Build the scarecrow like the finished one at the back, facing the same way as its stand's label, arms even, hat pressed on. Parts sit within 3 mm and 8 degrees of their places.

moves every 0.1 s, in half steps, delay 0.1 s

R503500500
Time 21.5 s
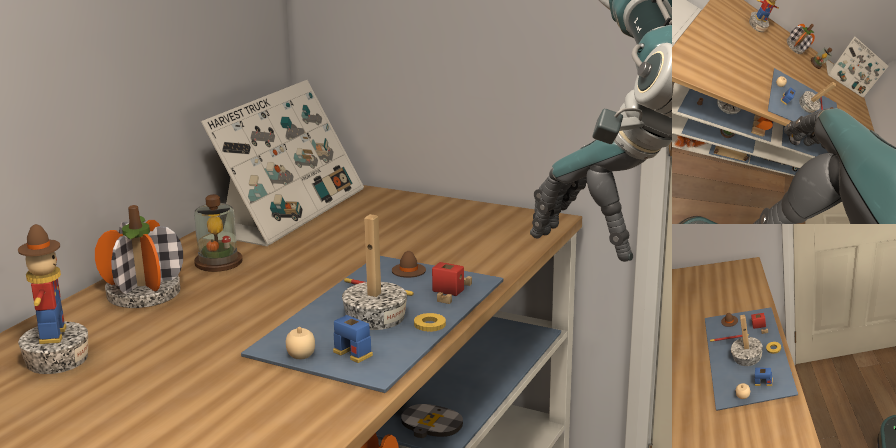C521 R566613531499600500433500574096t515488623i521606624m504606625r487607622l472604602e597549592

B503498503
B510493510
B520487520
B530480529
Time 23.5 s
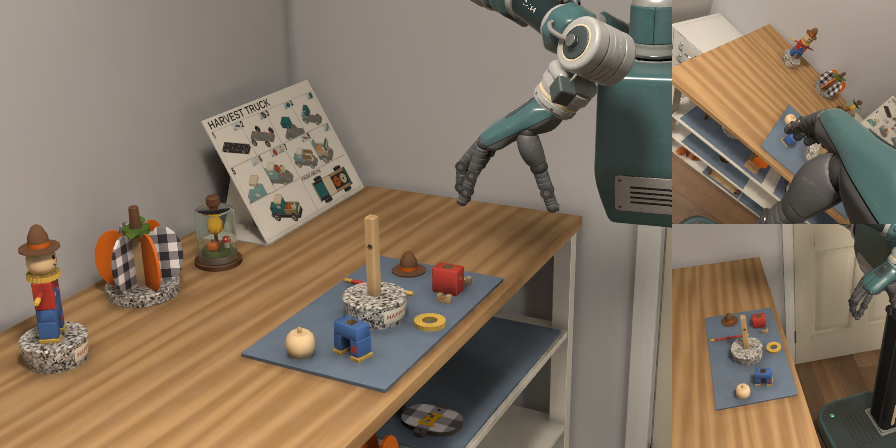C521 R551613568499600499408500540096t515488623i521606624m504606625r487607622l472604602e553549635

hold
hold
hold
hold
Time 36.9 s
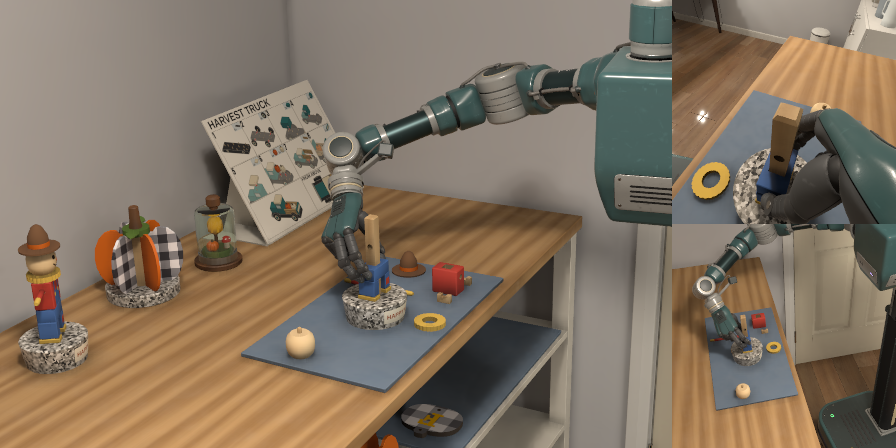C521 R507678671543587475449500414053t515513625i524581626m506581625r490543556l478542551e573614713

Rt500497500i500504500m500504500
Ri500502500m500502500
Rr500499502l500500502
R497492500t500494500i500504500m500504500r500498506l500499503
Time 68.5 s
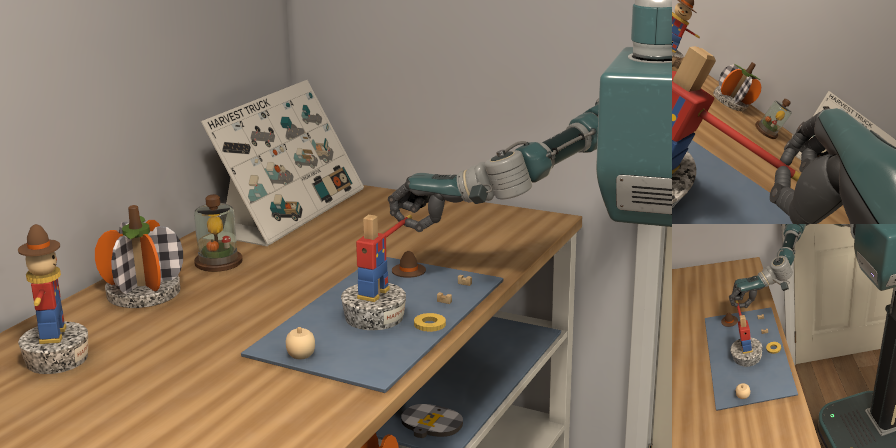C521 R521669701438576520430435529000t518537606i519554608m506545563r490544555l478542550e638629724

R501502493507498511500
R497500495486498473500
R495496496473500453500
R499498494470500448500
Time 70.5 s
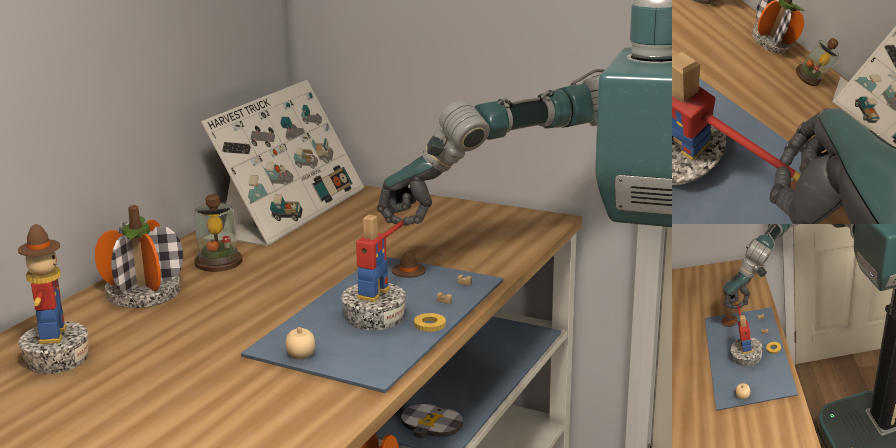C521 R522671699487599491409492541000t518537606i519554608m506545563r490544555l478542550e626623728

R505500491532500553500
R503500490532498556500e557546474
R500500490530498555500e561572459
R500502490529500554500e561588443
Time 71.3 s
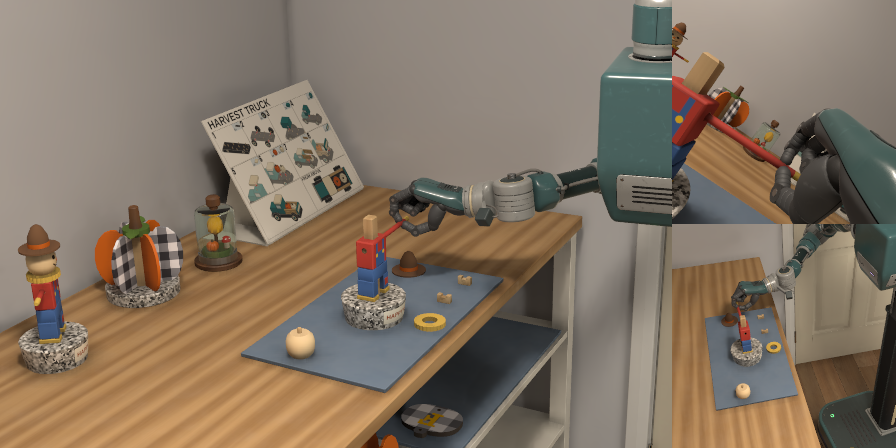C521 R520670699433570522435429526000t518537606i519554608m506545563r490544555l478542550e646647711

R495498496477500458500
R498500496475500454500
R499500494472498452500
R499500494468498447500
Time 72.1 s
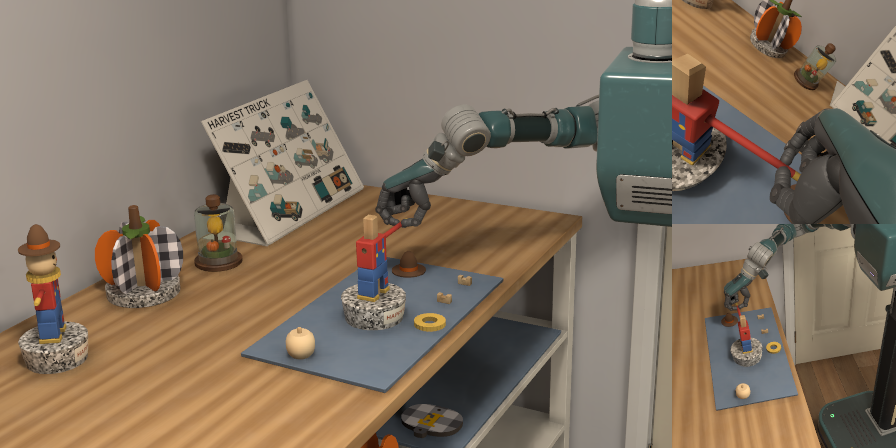C521 R522672698503598482410511542000t518537606i519554608m506545563r490544555l478542550e620635722

R499496492483498473500
R502498491525500543500
R512498489544502573500
R510494488541500571500
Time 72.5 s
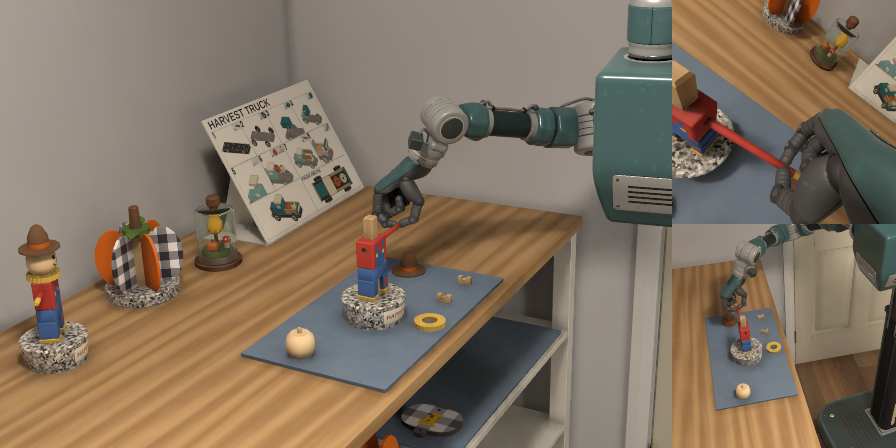C521 R521671698493599488409499542000t518538606i519554608m506545563r490544555l478542550e624636722

R502498491536498564500
R499502492534498560500
R500500487531498558500e568556450
R501496486530498555500e571586418
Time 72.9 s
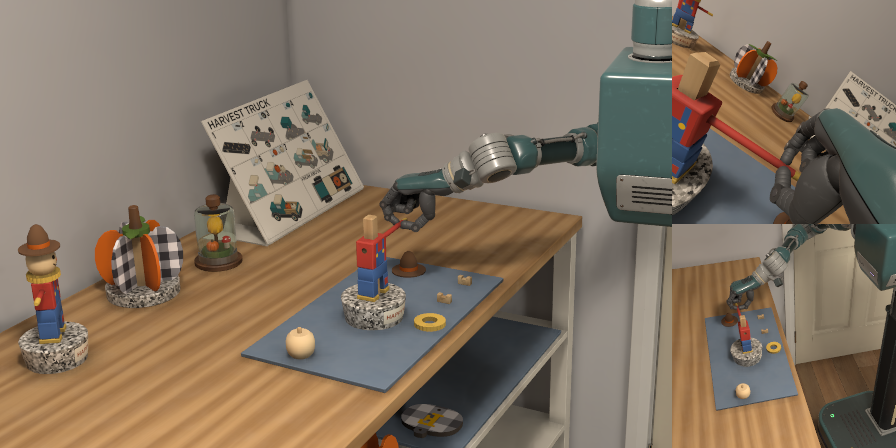C521 R519671698452587511420451535000t518537606i519554608m506545563r490544555l478542550e639643716

R501496486530500555500e569612379
R503500490525500543500e557604369
R503502493503500505500
R499500494484498469500
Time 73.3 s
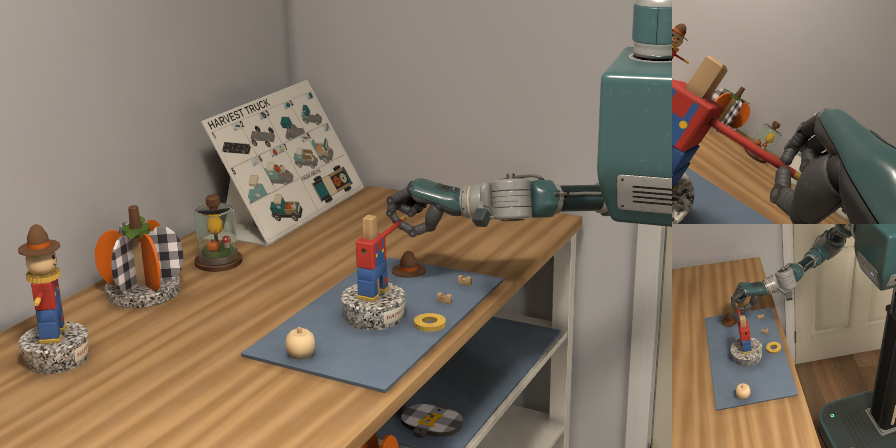C521 R519670698433571522434430527000t518537606i519554608m506545563r490544555l478542550e648659698

R498500496473498450500
R499502494470498445500
R499500492466498440500
R501498493464500436500
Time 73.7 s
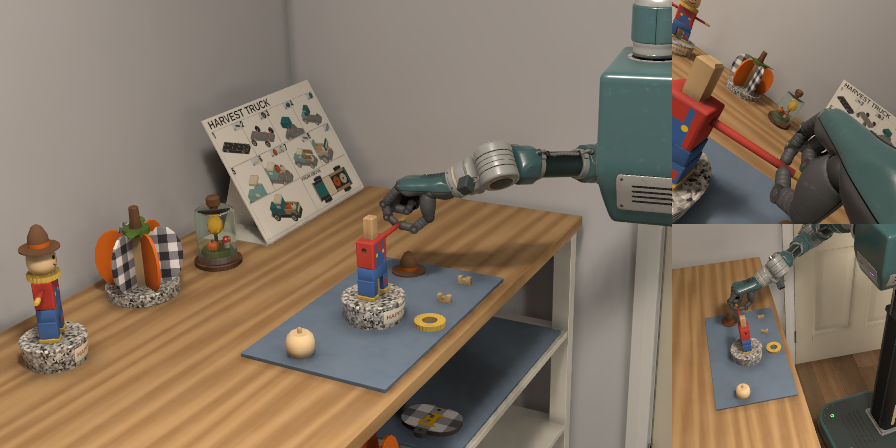C521 R519671697465594504414467538000t518537606i519554608m506545563r490544555l478542550e634645715

R499498494461500433500e408490516
R497500495454500420500
R498500493453498418500
R499496492489498481500t501520488i505478480
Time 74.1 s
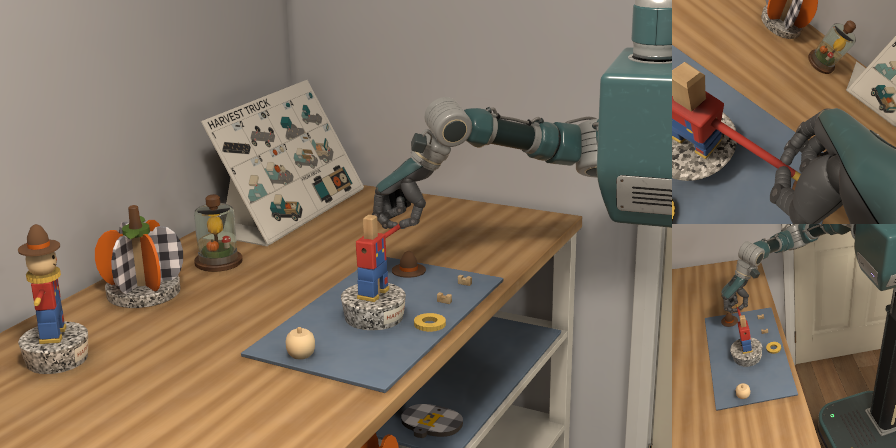C521 R521671696518594472413528540000t518537606i519554608m506545563r490544555l478542550e611643717

R503498490532500553500
R512496489547500582500e626522490
R508494486543500578500
R500500490539500570500
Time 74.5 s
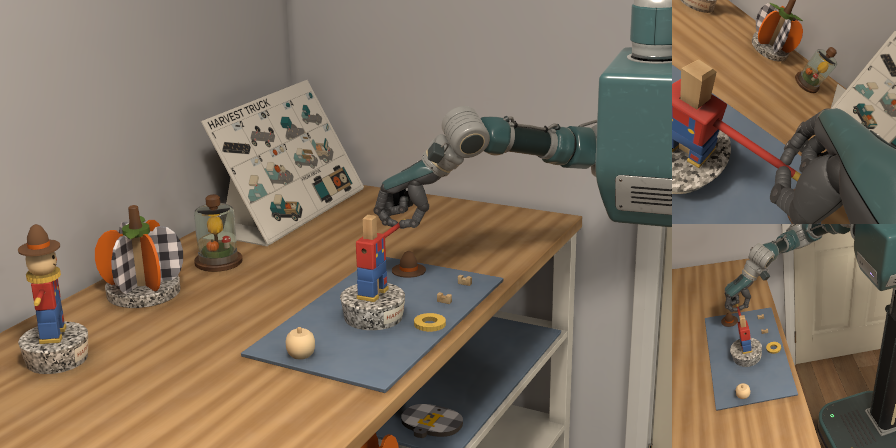C521 R520671696476597498411478541000t518538606i519554608m506545563r490544555l478542550e630647715

R499500489537498568500e592560427
R498496486536498567500e588598374
R503496487537500566500e577614324
R506502492521500532500
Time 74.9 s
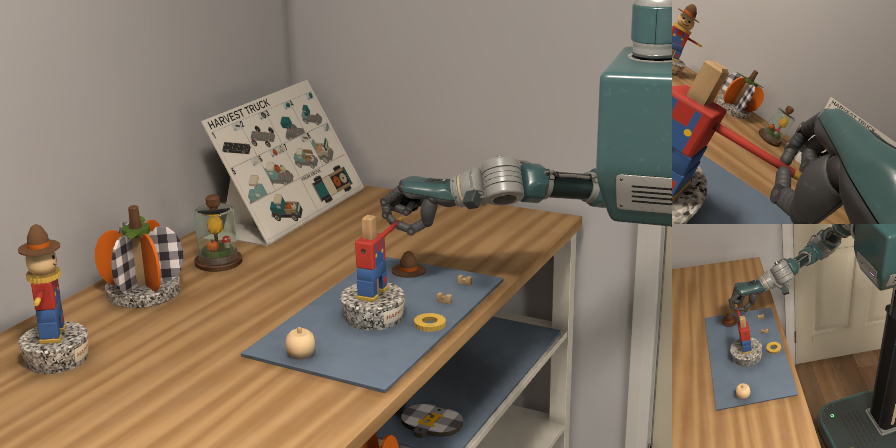C521 R517669697434572521433431528000t517538606i519554608m506545563r490544555l478542550e646665691

R503504493491498483500
R497500497472498452500
R498504496466498437500
R499502494462498429500
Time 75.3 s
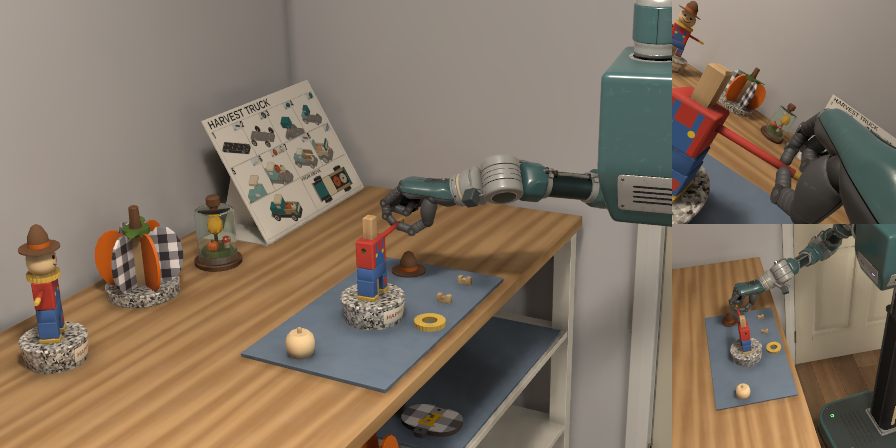C521 R518671696455589509418455536000t517537606i519554608m506545563r490544555l478542550e638656706

R501500496459498426500e394464549
R499500494454500420500
R498500496449500408500
R499494492468498444500e407490495
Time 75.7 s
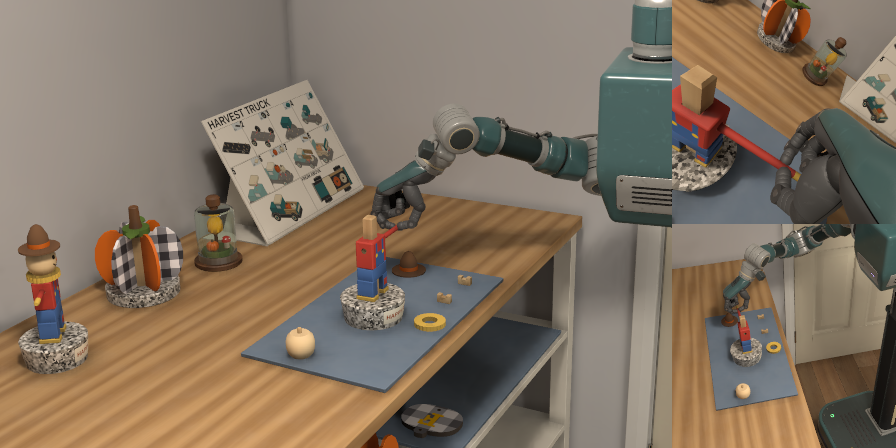C521 R520672695512596476411521541000t517537606i519554608m506545563r490544555l478542550e612649713

R502494491512498520500
R510498488542500575500
R513494487550500588500
R504496488547500582500
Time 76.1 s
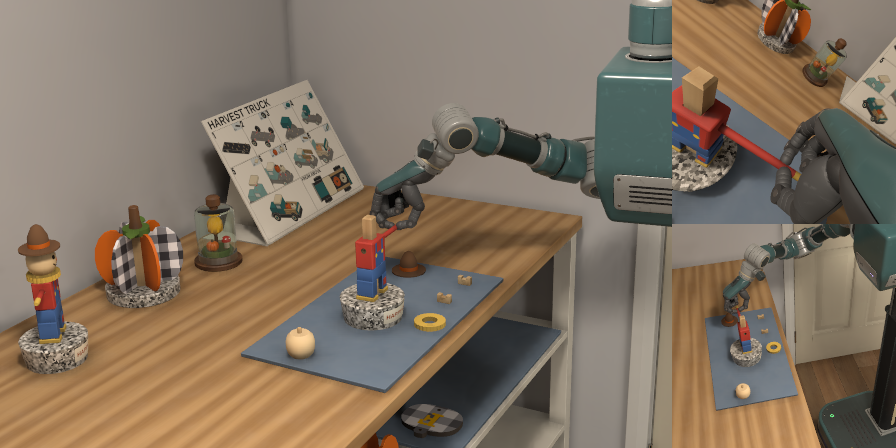C521 R519671695480598495410483541000t517537606i519554608m506545563r490544555l478542550e627654709

R499496489544498576500e611564409
R499496489542498575500e600584362
R504496488539500570500e580584333
R506498487517500527500e534530435
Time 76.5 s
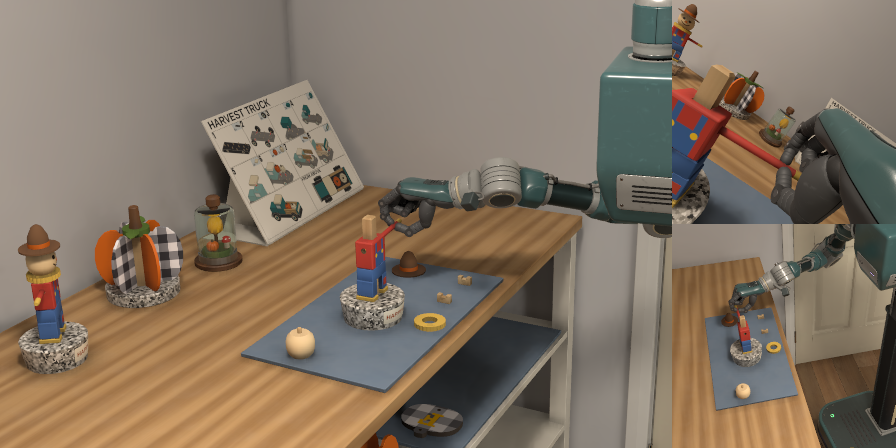C521 R517670695434572521433431528000t517537606i519554608m506545563r490544555l478542550e646669685

R503500490487498474500t503519489e479466568
R497498497468498444500
R497502497459498429500
R498500493456498421500
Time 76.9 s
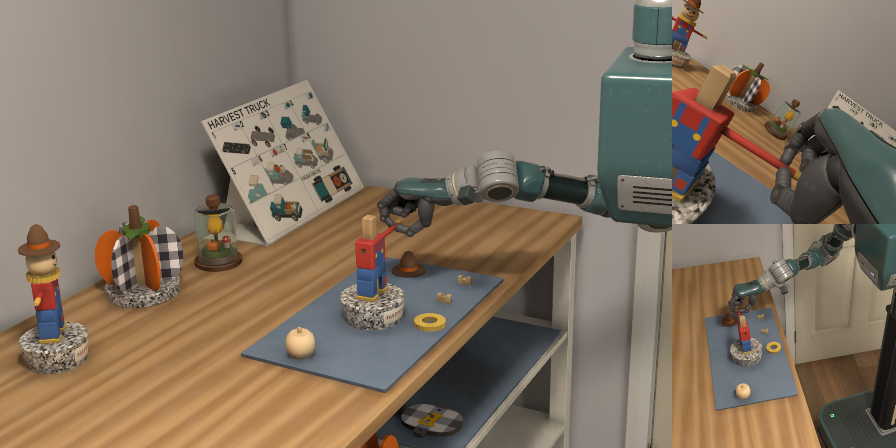C521 R517671695460592506416461538000t517537606i519554608m506545563r490544555l478542550e634660702

R499498492453498414500
R499498492447498406500
R499496492458498425500
R502494491498498496500
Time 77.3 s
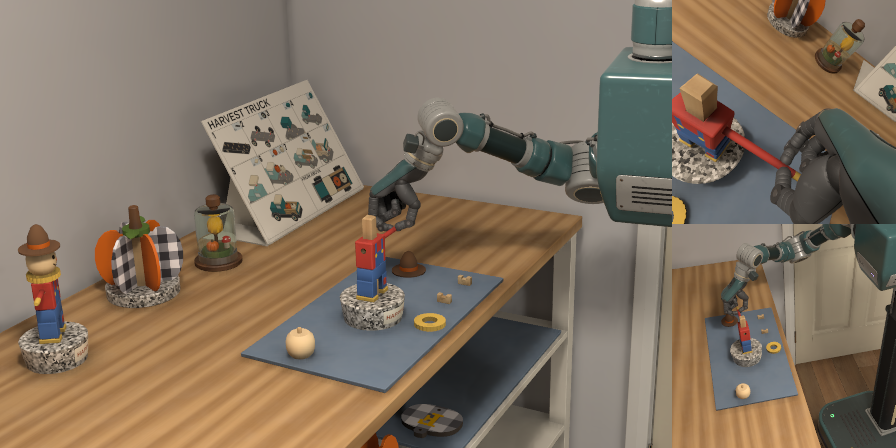C521 R519671693519594472413529539000t517537606i519554608m506545563r490544555l478542550e606651709

R506498489537500563500
R512496489550500588500
R507494488548500587500
R499496489545500582500e620558417
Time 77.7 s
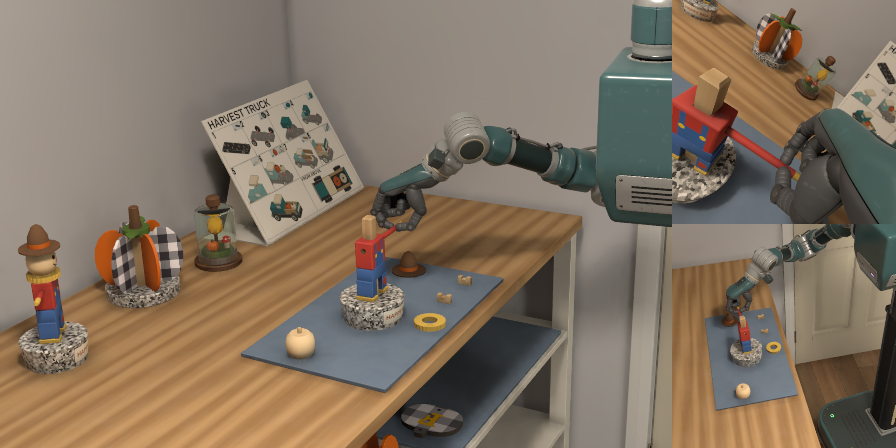C521 R518671693470595502413471540000t518537606i519554608m506545563r490544555l478542550e630657706

R499498489541498577500e605578369
R502496488542500572500
R505498491522500536500
R502502491491498483500
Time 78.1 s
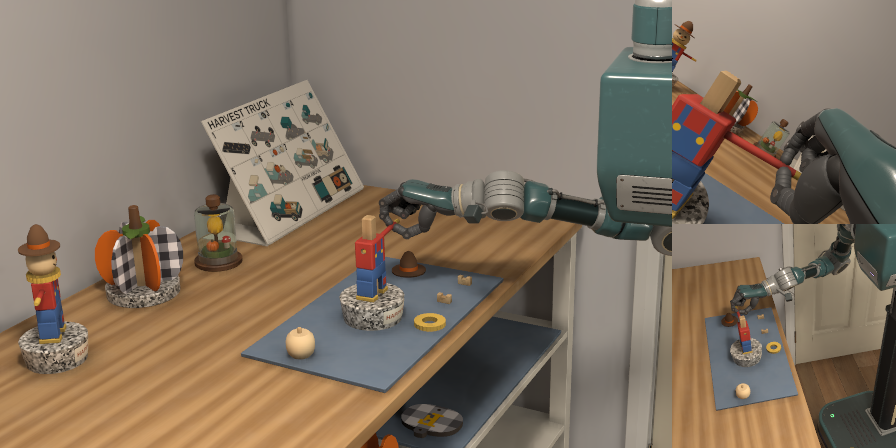C521 R516670693433571522434430527000t517537606i519554608m506545563r490544555l478542550e645671682

R497500497470500448500
R497502497461500430500
R498500493456498421500
R499500492453498414500
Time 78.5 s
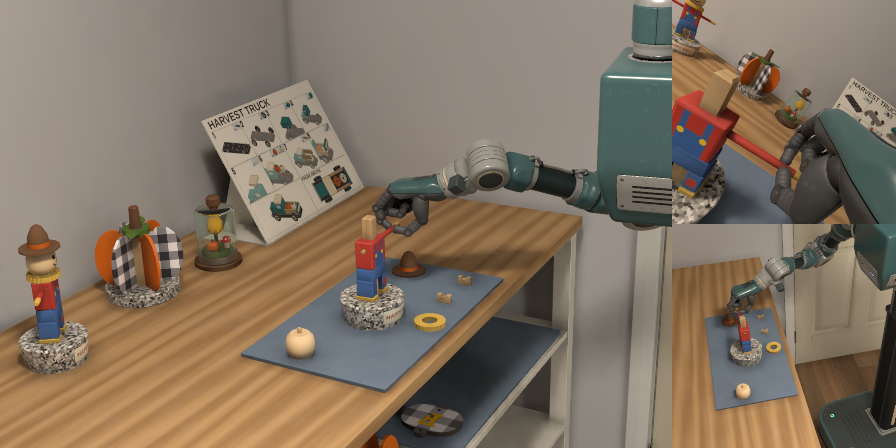C521 R517671693472596499412475540000t517537606i519554608m506545563r490544555l478542550e627660703

R499498494449498408500
R501496493452498416500e370452521
R502496491490498484500
R505496491528500551500
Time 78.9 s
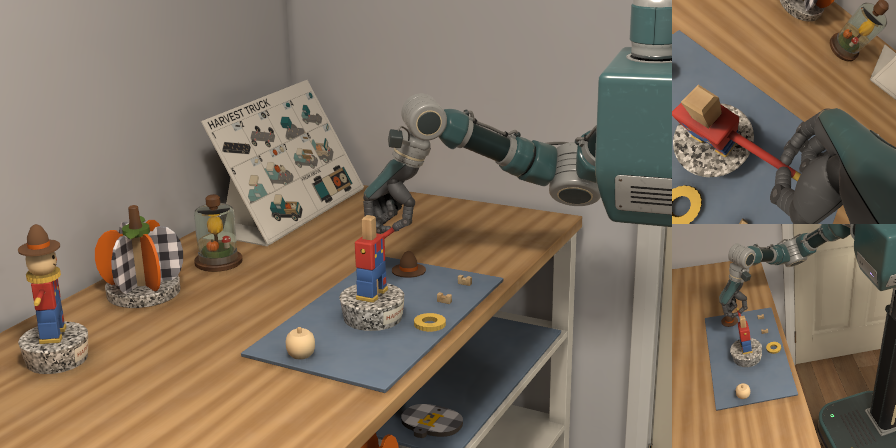C521 R517671691517595473412527539000t517537606i519554608m506545563r490544555l478542550e606653708

R512494489530500555500
hold
R495500496503500505500i506478479
R495502496
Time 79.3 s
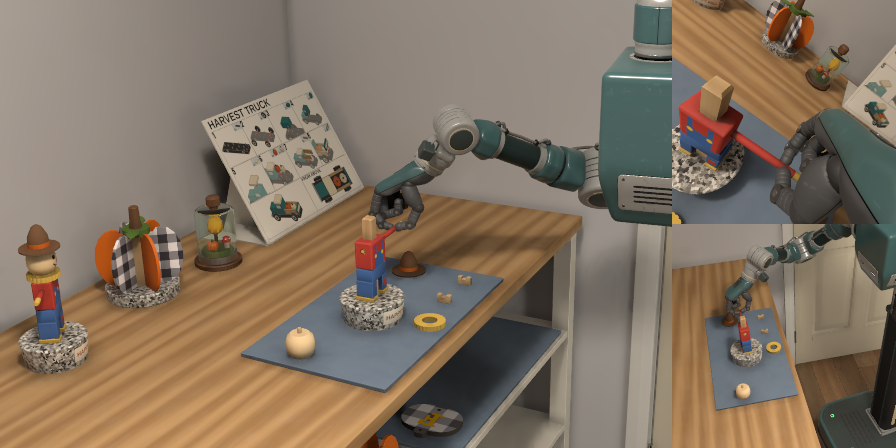C521 R518671691494599487409500542000t518537606i519554608m506545563r490544555l478542550e617655707

hold
R503498493502500507500
R502500494519500533500
R502502494534500563500
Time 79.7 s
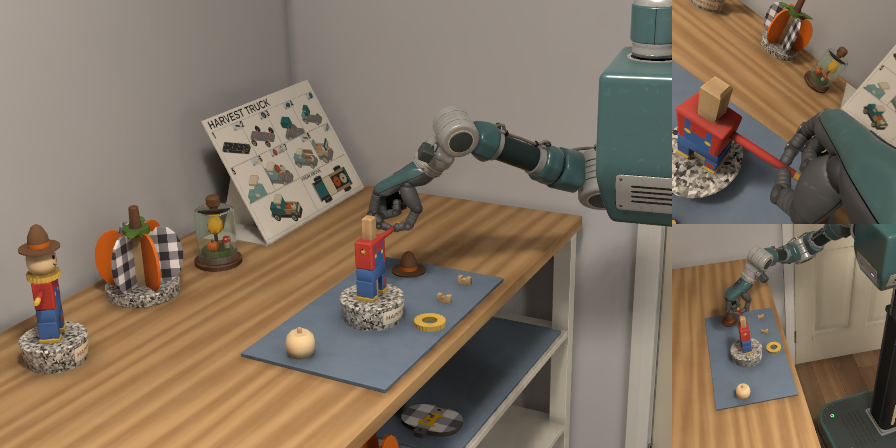C521 R517671691484598492410489541000t517537606i519554608m506545563r490544555l478542550e621657707

R505498491541500577500
R504496488540500575500e608562397
R503496490539500572500e589576351
R502502491528500548500e558554377
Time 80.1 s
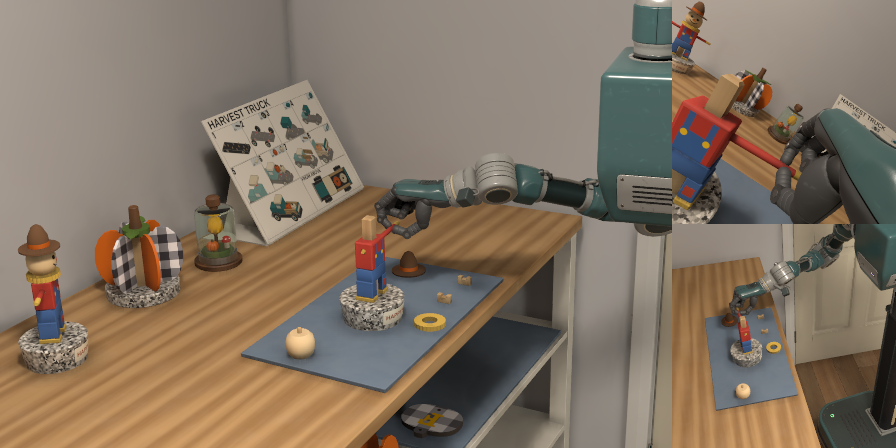C521 R515670692437575518430435530000t517537606i519554608m506545563r490544555l478542550e643669687

R502502491500500497500e503496503
R498500496477500456500e452456602
R497504500464500433500
R498504496457498422500
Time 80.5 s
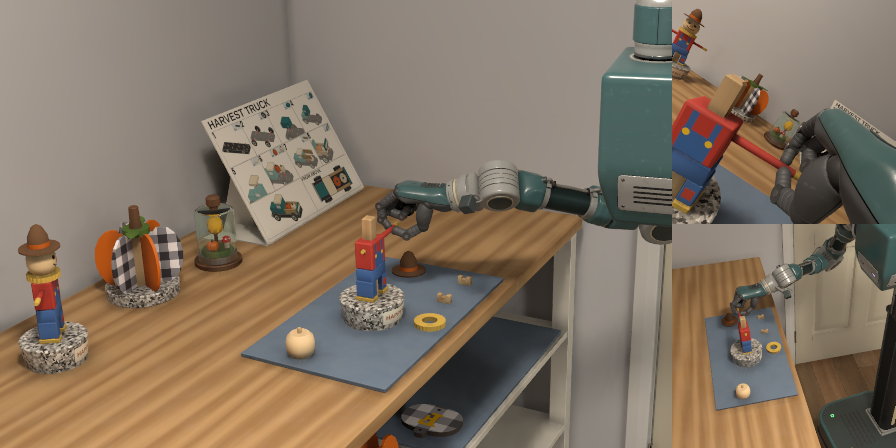C521 R515671691454588509419454537000t517537606i519554608m506545563r490544555l478542550e635664697

R498500493455498415500
R498502493450498406500
R498500493448498405500
R502498491480498464500
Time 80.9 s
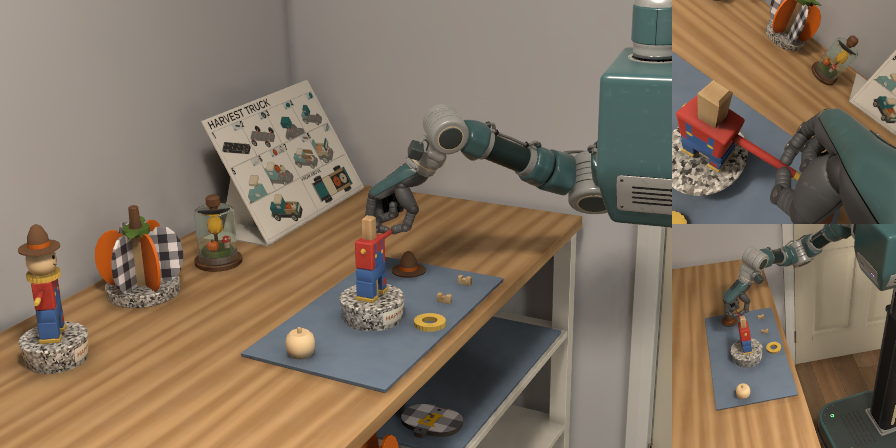C521 R517672690516595474412526540000t517537606i519554608m506545563r490544555l478542550e605654706

R503498490525500543500
R512498489548502584500
R510496488548500590500
R502498491545500585500
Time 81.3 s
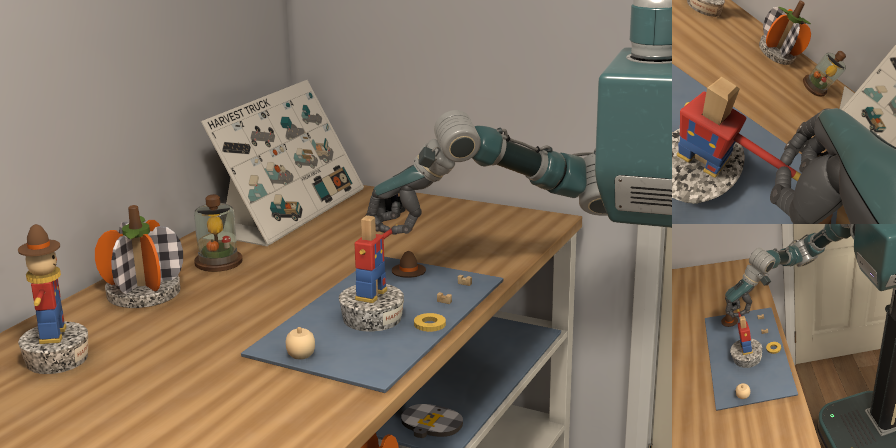C521 R516671690474597498412477541000t518537605i519554608m506545563r490544555l478542550e625660704

R499498489543500578500e615560395
R500496490541500574500e596574349
R503500490532500553500t503519490i506478478e566556363
R505502491505500504500e511504486
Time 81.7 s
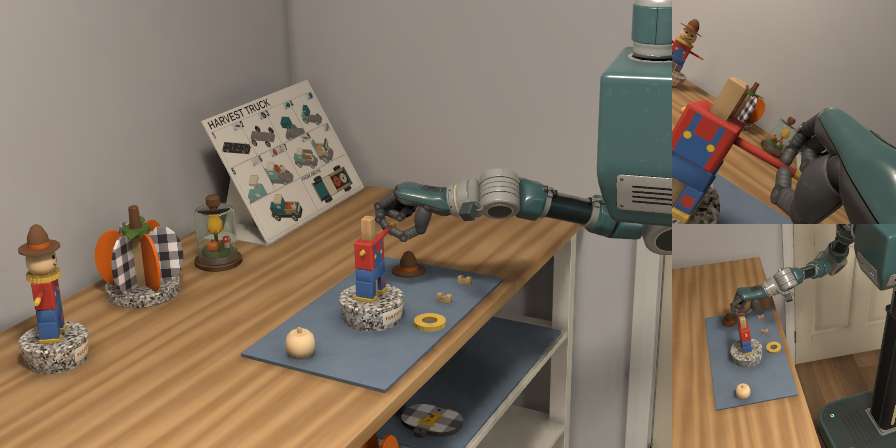C521 R514670690432571521435429527000t517537605i519554608m506545563r490544555l478542550e643672679

R499500494478498460500
R497502497468498438500
R498504496460498425500
R498502493455498415500
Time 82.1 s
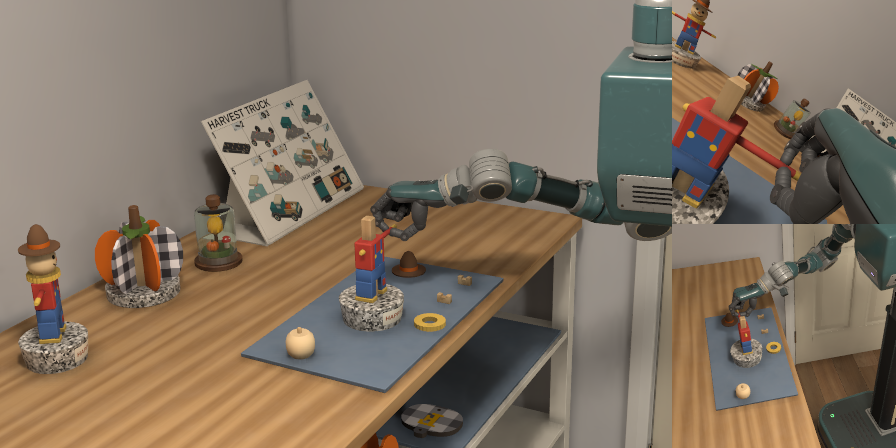C521 R515671690465593503414466539000t518537606i519554608m506545563r490544555l478542550e628664698

R498500493452498410500
R499502492448498405500e349450525
R502498491471498443500
R503498490512500520500e532514495
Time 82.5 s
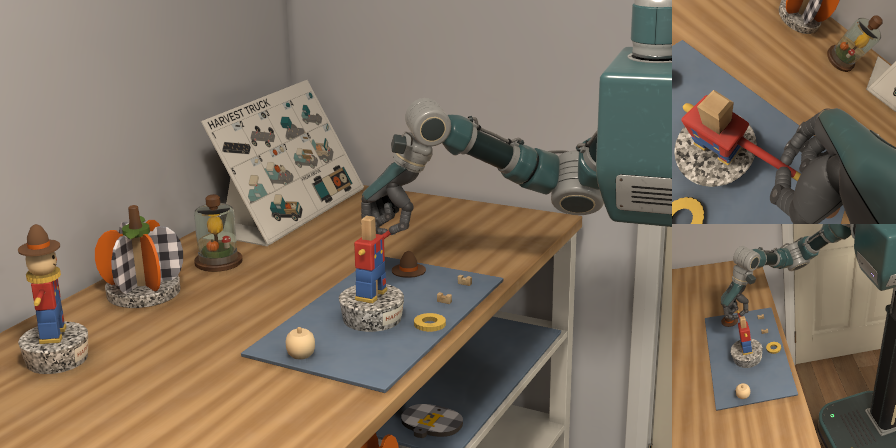C521 R516672688520594472413530538000t518537606i519554607m506545563r490544555l478542550e602655705

R509498489540502575500e620542481
R510496488548502590500
R505498491550502588500
R499500492545500582500e629550416
